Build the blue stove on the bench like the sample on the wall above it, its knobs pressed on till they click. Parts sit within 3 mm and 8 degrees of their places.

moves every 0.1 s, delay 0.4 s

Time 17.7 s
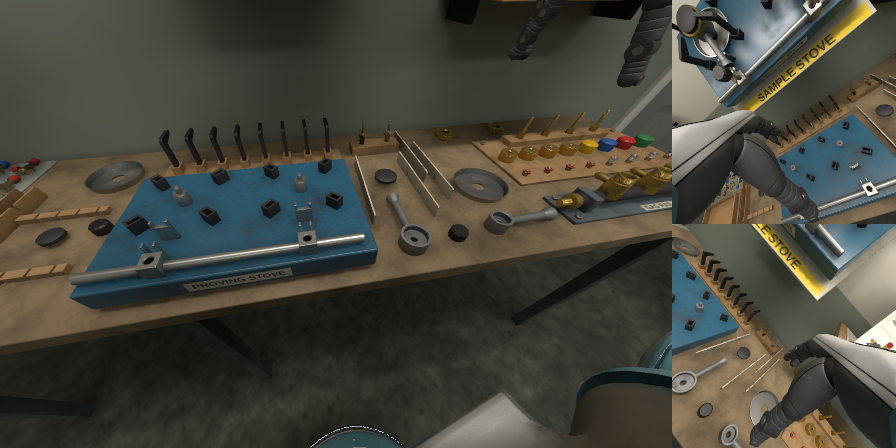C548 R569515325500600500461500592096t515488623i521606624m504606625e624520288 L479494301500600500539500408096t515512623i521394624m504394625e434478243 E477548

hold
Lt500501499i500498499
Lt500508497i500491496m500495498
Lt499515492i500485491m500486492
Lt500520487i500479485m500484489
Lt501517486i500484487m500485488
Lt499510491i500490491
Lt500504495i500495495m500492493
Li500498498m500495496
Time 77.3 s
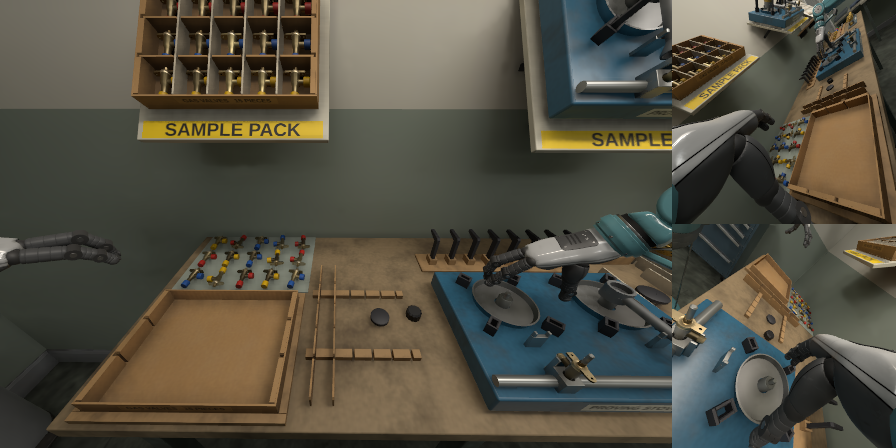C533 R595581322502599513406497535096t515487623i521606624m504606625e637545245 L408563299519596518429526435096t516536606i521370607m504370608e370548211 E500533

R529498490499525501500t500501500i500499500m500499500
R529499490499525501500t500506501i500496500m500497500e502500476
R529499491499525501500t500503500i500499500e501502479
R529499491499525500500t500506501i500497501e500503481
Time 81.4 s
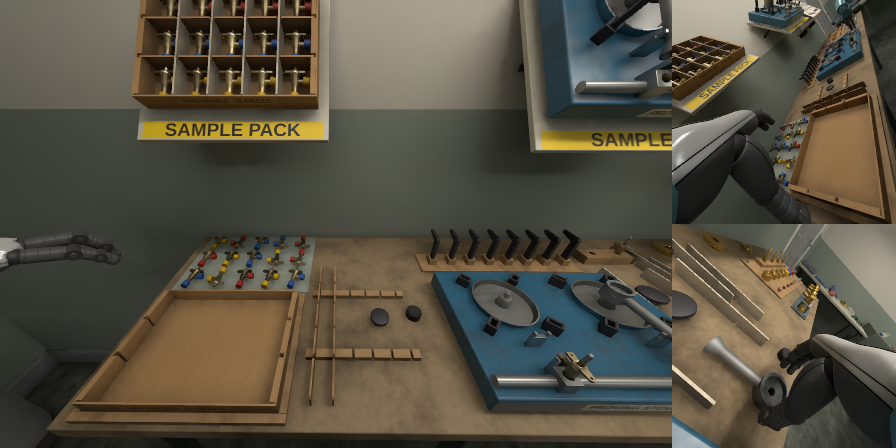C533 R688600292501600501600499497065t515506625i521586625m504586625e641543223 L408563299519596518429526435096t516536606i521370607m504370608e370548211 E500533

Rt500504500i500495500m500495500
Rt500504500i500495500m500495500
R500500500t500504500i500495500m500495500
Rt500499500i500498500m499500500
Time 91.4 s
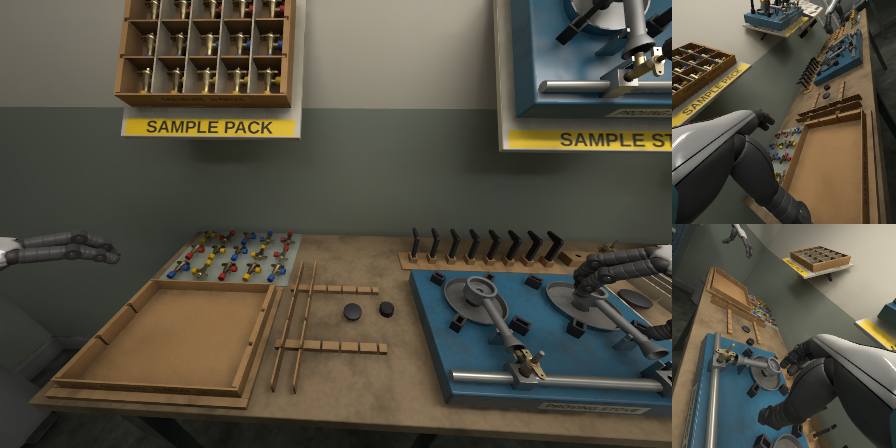C533 R600565298481596518428474564066t515506625i521587625m504587626e639543209 L408563299519596518429526435096t516536606i521370607m504370608e370548211 E500533

B488437518
B488434519
B488432519
B488431519
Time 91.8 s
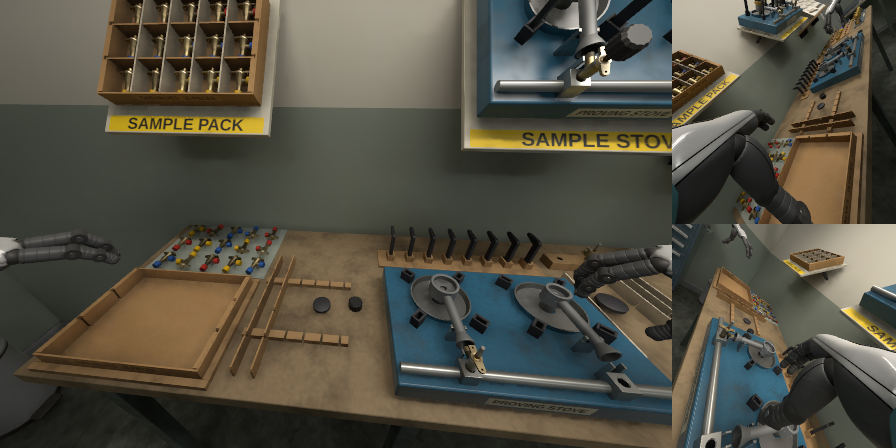C533 R600565298481596518428474564066t515506625i521587625m504587626e639543208 L408563299519596518429526435096t516536606i521370607m504370608e370548211 E500533

B488431519
B488431520
B488430520
B488430519
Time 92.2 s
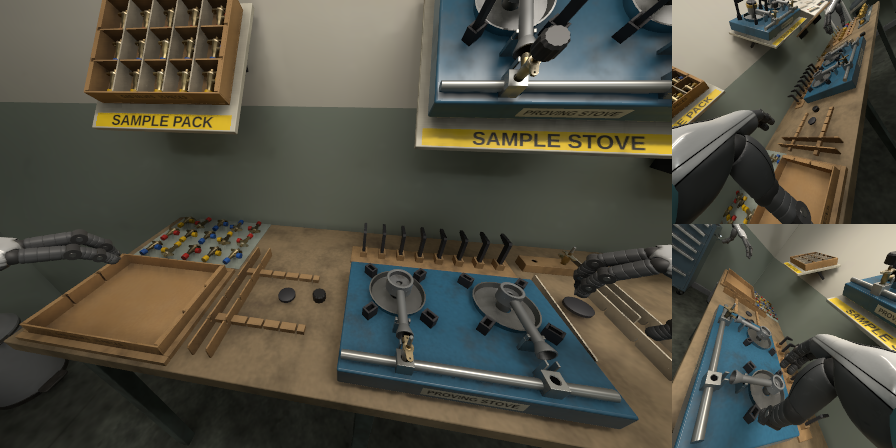C533 R600565298481596518428474564066t515506625i521587625m504587626e639543209 L408563299519596518429526435096t516536606i521370607m504370608e370548211 E500533

B488432519
B488434519
B488436518
B489438517
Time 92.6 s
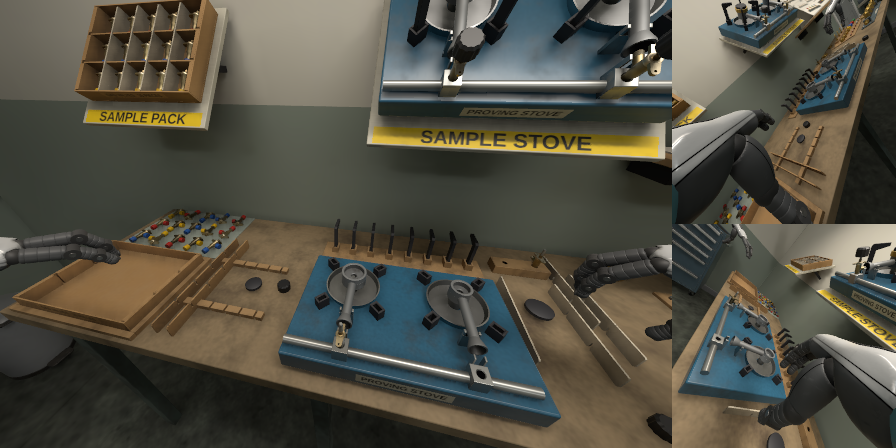C533 R600565298481596518428474564066t515506625i521587625m504587626e639543209 L408563299519596518429526435096t516536606i521370607m504370608e370548211 E500533

B489440517
B490444516
B491448515
B491452513
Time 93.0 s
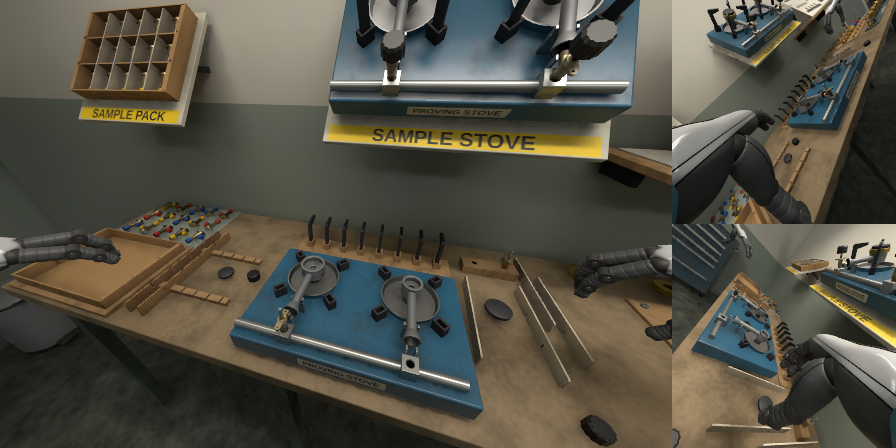C533 R600565298481596518428474564066t515506625i521587625m504587626e639543209 L408563299519596518429526435096t516536606i521370607m504370608e370548211 E500533

B492456512
B493461511
B494466510
B494472508
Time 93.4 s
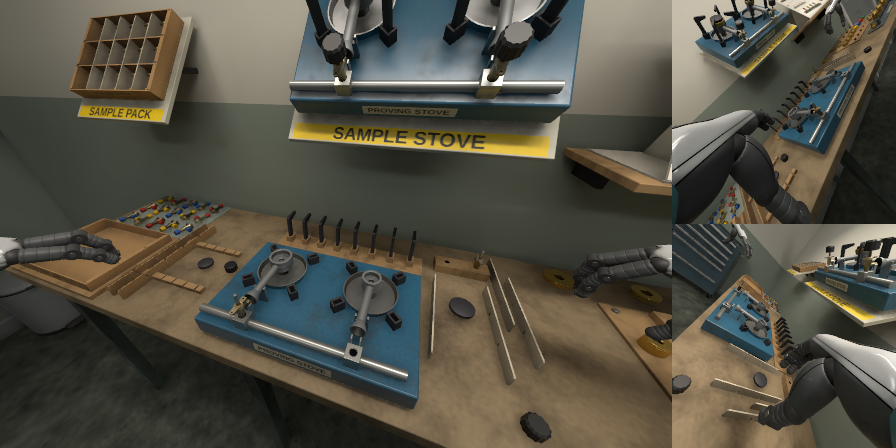C532 R600565298481596518428474564066t515506625i521587625m504587626e639543209 L408563299519596518429526435096t516536606i521370607m504370608e370548211 E500533

B495477506
B497482505
B498488504
B499494502
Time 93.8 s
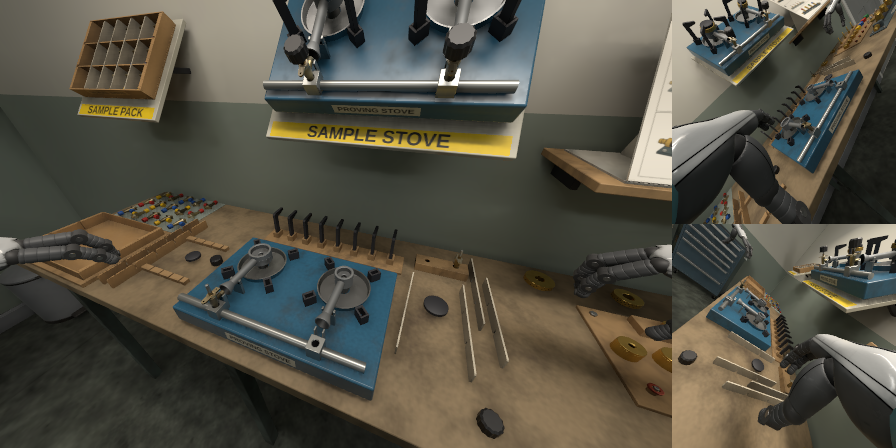C533 R600565298481596518428474564066t515506625i521587625m504587626e639543209 L408563299519596518429526435096t516536606i521370607m504370608e370548211 E500533

hold
hold
hold
hold
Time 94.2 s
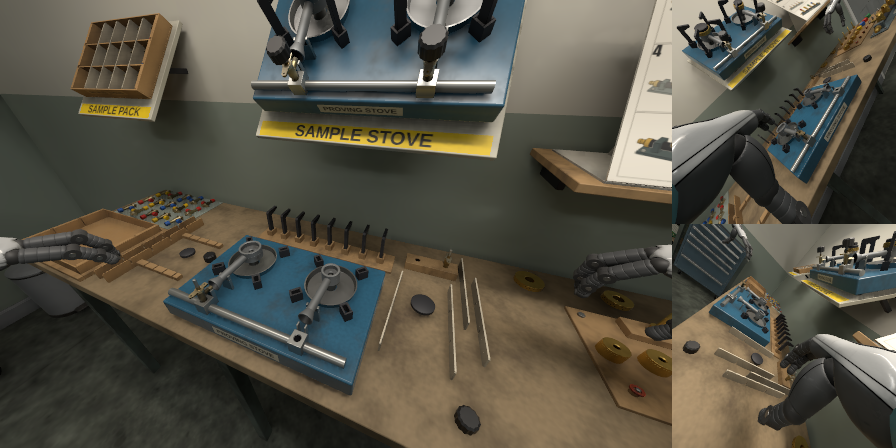C533 R600565298481596518428473564066t515506625i521587625m504587626e639543209 L408563299519596518429526435096t516536606i521370607m504370608e370548211 E500533

R496503507502499498500t500502500i500497500m500497500
R490506517505498495500t500508500i500492500m500492500
R483510530509497491500t500511500i500488500m500488500
R479513540513496489500t500511500i500489500m500489500
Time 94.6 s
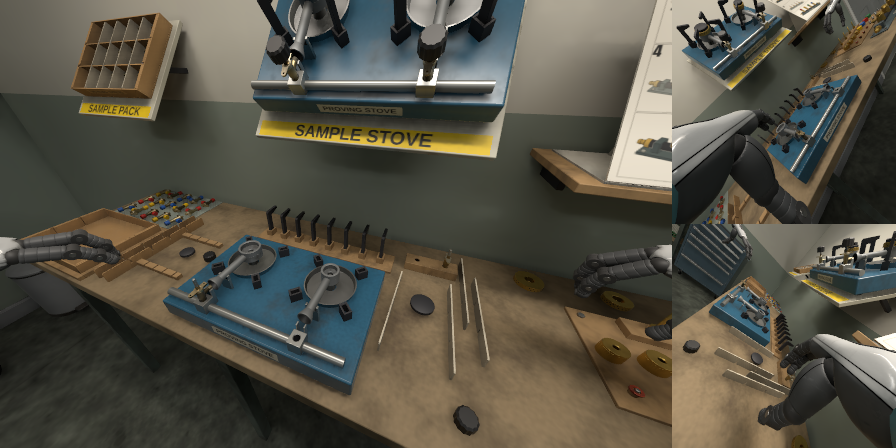C533 R600565298481596518428474564066t515506625i521587625m504587626e639543209 L408563299519596518429526435096t516536606i521370607m504370608e370548211 E500533

R477514545517493489500t500508500i500495500m500494500
R478515546520491490500t500503500i500497500m500497500
R481515545521489492500t500499500
R484514544522489494500t500504499i500495499m500497499
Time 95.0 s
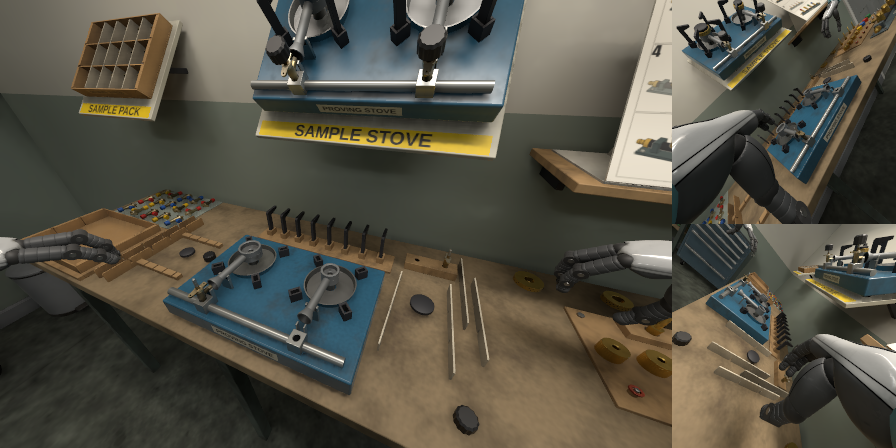C533 R596567306488596525424475560052t515512625i521579626m504580626e640543215 L408563299519596518429526435096t516536606i521370607m504370608e370548211 E500533

R484514546521490494500t500502500i500499500m500500499
R483514548518493492500i500501500
R482517548513498489500m500501500
R481518546507503487500e484502548
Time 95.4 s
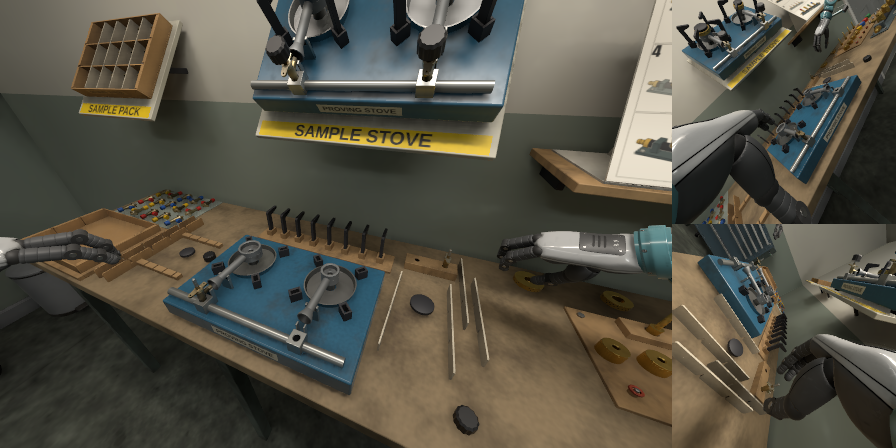C533 R588572324496589546415473545039t515519625i521573626m504573626e640543230 L408563299519596518429526435096t516536606i521370607m504370608e370548211 E500533

R484517537501506487500
R489515525497507488500
R495513513495505492500
R499508506496503495500
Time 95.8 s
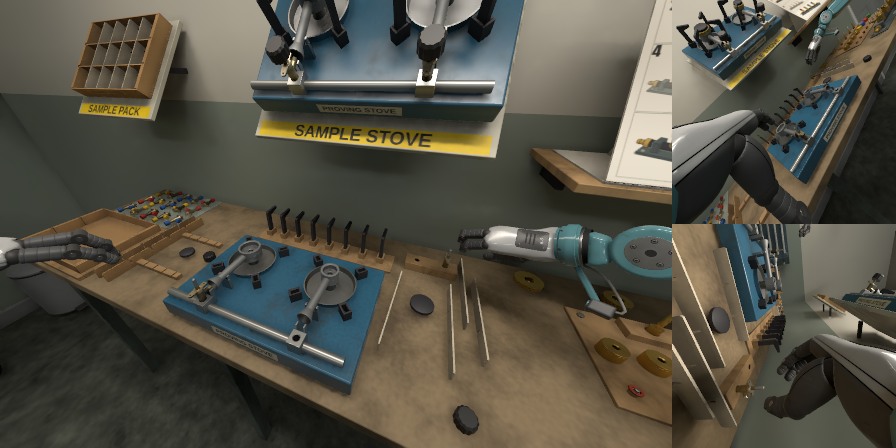C533 R580579347499572569407475526037t515521625i521572625m504573625e637547247 L408563299519596518429526435096t516536606i521370607m504370608e370548211 E500533

R500504502
R500502501499501499500
hold
hold
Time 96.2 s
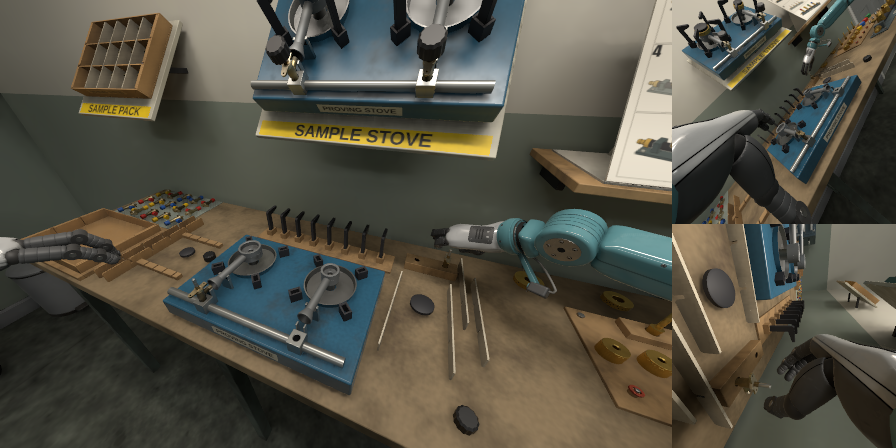C533 R575586358516573567406491533037t515521625i521573625m504573625e631547261 L408563299519596518429526435096t516536606i521370607m504370608e370548211 E500533

hold
R500503500496500500500t500506500i500495500m500496500
R501506500492501499500
R501510501491501499500t500506500i500495500m500496500
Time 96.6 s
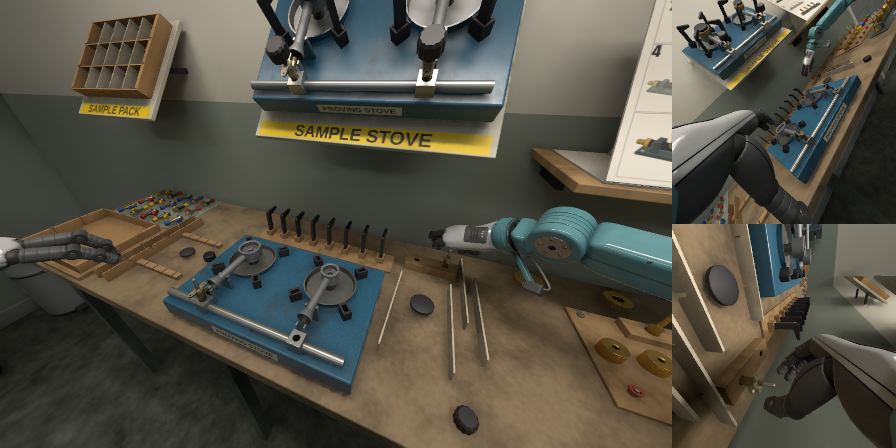C533 R575587359519574565406494535037t515521625i521573625m504573625e630547263 L408563299519596518429526435096t516536606i521370607m504370608e370548211 E500533

R501514501492501499500t500505500i500495500m500496500
R500515501495501499500t500505500i500495500m500496500
R500514500t500505500i500495500m500496500
R500510500499500500500t500505500i500495500m500496500
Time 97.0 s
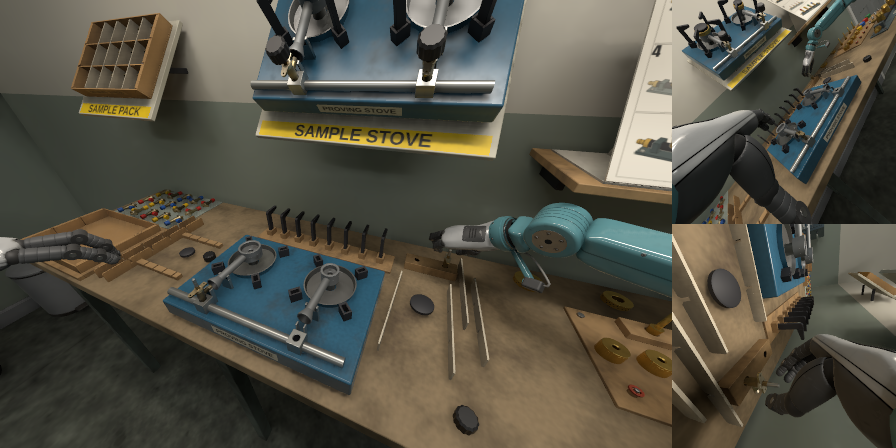C533 R575589359520578559407497536028t515526625i521569625m504569625e629546264 L408563299519596518429526435096t516536606i521370607m504370608e370548211 E500533

R500506500t500505500i500495500m500496500
Rt500505500i500495500m500496501
Rt500500499i500500499m500496500
Rt500500499i500500499m500495500
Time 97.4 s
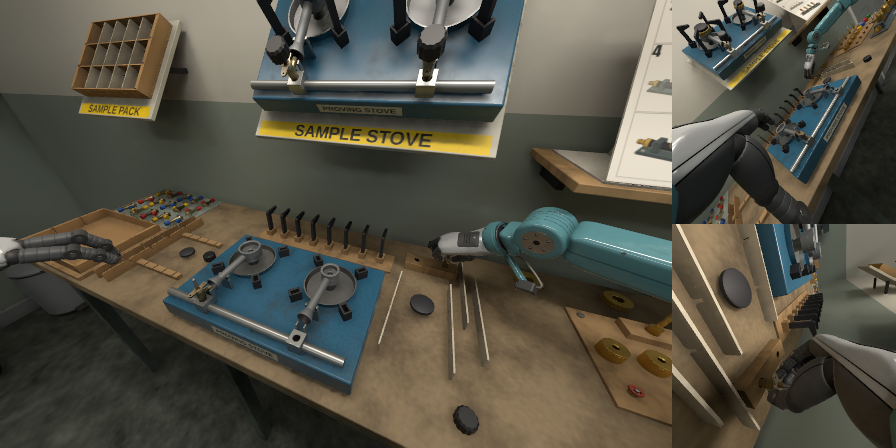C533 R575596359522582553407500537017t515531625i521563625m504565625e627547267 L408563299519596518429526435096t516536606i521370607m504370608e370548211 E500533

Rm500494499
Rm500495500
Ri500501500m500497500
R500499500t501508498i499496499m500499499
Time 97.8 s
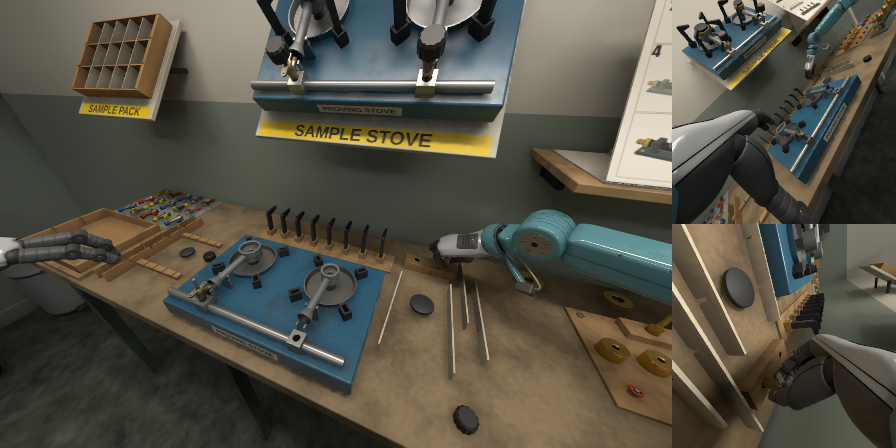C533 R575597359521582553407500537012t515533625i521561625m504560625e627548267 L408563299519596518429526435096t516536606i521370607m504370608e370548211 E500533

R500494500t501515495i499492497m500498498
R500488500t501517495i499490497m500497498
R500485500501500501500i500489497m501496498
R500483499504499502500i500489496
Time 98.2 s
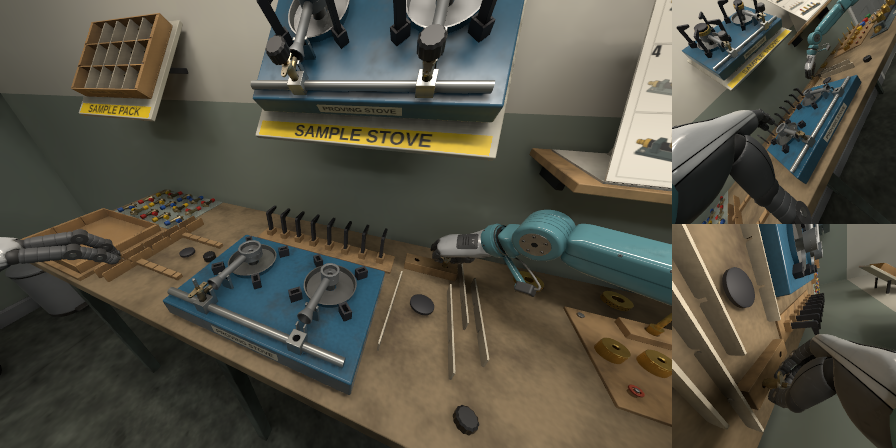C533 R575597359521582553407501537011t515533624i521561625m504555626e627548267 L408563299519596518429526435096t516536606i521370607m504370608e370548211 E500533

R498479495511495505500t502515495i499487495m501495498
R495474489517491509500t502515494i499487495m500495498
R486472483518489510500t503516494i499487495m500495498
R476472479516489510500e510498480
